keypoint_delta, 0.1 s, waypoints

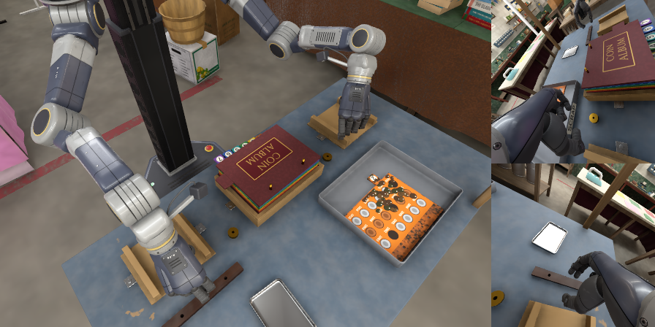R -109 644 215, 7 98 18, 52 12 -85, 39, tips 15 20 124, 24 74 125, 6 74 125, -10 40 66, -22 39 60. L 252 620 601, 0 100 0, 23 0 97, 23, tips 17 -20 106, 16 -74 107, 6 -43 74, -10 -40 66, -22 -39 60. Base. Camera 727, -2 79 62, 100 2 0

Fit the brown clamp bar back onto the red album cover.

R514510498479511452489497468t500500500i500500500m500500500r500500498l500500500 L500500500500499495502499504t500500500i500500500m500500501r500500500l501500500 B500500500
